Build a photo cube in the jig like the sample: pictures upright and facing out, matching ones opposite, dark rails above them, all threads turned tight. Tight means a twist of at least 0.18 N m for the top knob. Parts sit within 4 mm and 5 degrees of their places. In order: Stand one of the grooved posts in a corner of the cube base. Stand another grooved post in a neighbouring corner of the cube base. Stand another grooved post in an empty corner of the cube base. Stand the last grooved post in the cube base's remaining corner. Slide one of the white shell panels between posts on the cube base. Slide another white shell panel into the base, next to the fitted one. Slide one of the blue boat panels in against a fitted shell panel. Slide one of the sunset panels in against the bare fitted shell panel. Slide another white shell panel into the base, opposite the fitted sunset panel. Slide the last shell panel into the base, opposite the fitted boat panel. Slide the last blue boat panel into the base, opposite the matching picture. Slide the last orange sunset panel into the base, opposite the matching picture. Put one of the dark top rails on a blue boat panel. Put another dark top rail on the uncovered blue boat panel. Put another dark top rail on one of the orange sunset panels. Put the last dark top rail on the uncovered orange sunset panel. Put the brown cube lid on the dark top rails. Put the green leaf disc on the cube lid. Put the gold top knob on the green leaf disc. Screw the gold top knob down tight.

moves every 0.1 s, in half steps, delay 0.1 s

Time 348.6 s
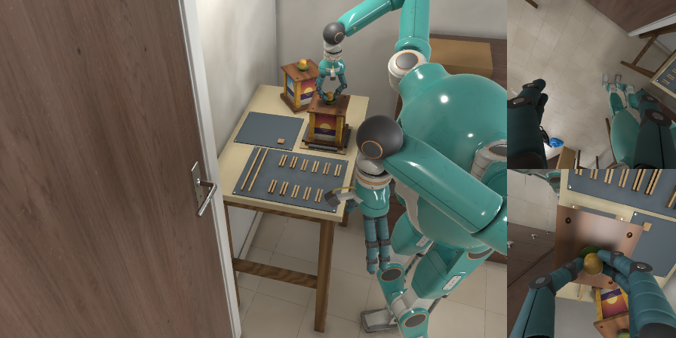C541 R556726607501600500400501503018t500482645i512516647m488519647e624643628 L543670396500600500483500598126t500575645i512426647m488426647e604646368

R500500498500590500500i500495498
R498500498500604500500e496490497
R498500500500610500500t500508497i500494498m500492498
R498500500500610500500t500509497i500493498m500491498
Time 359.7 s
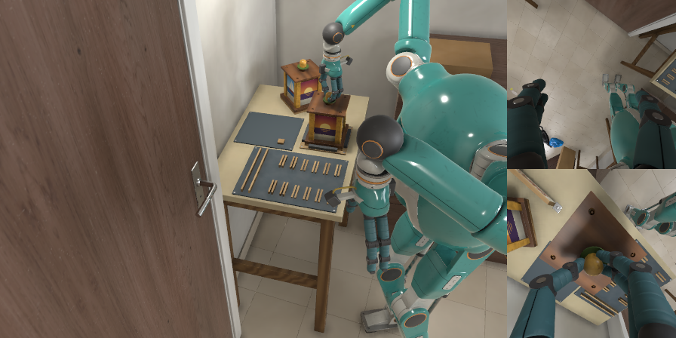C541 R556727608500600500548500412016t500483645i512515646m488518646e619630622 L543670396500600500483500598126t500575645i512426647m488426647e604645368

Rt500512495i500492497m500491497
Rt500499500i500500501m500500501
Rt500498500i500502500m500502500
Rt500498500i500503500m500503500
Rt500498499i500505500m500505500
Rt500492500i500512501m500511501
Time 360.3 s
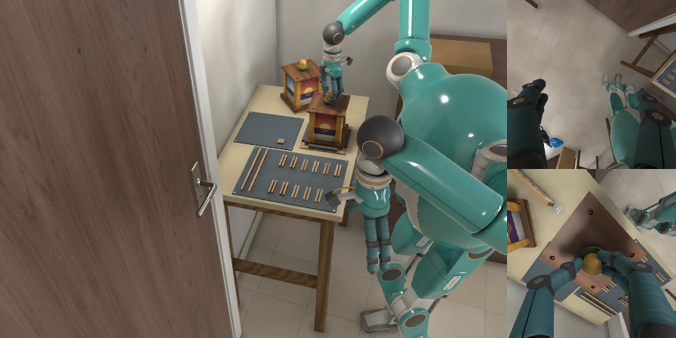C541 R556727608500600500548500412020t500480646i512515645m488519646e619630621 L544670396500600500483500598126t500575645i512426647m488426647e604645368

Rt500490500i500515501m500513501
Rt500492500i500516501m500514501
Rt500497500i500513501m500512501
Ri500506501m500501501
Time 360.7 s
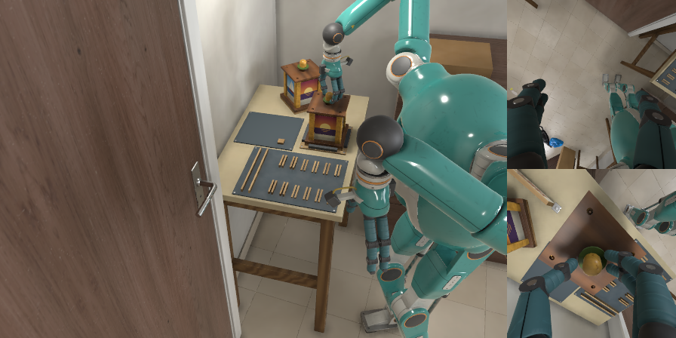C541 R556727608500600500547499412042t500471645i512529646m488531646e619630622 L543670396500600500483500598126t500575645i512426647m488426647e604645368

R500484500i500498500m500496500
R500462498m500494500
R496446489i500496500
R490442476e512502500
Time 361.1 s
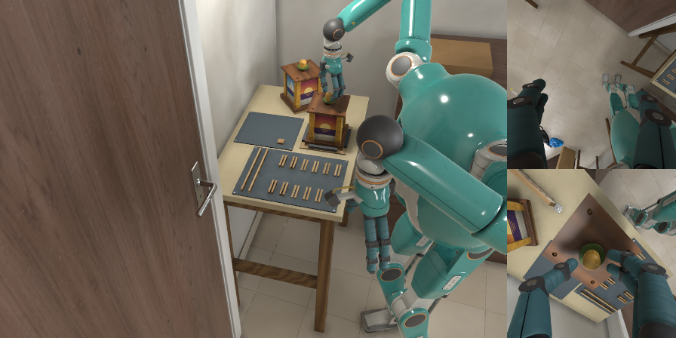C541 R556722607500600500548500412042t500471645i512530646m488529647e621629621 L543670396500600500483500598126t500575645i512426647m488426647e604645368

R482452456e493508507
R475466440i500499500e469508513
R473478430e452512517
R471482427e443516522
